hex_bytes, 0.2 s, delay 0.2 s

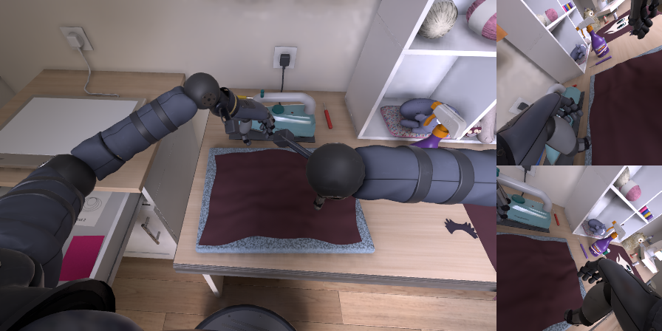R 178 442 268, 0 100 0, 72 0 69, 67, tips 15 6 125, 21 87 125, 4 87 125, -12 88 122, -28 87 109. L 26 471 466, 11 99 7, -89 13 -43, 40, tips 15 -19 125, 21 -74 125, 4 -74 125, -13 -75 121, -28 -77 109. Base. Head 15 52. Camera 1335, 0 79 61, 100 0 0

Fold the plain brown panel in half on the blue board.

8577508D57FF8009057068008118008007DB8008007DB8008007D78008017E67FF8137818B37CB82593398A80080080080080D800800800800800800800800800800800800800800800
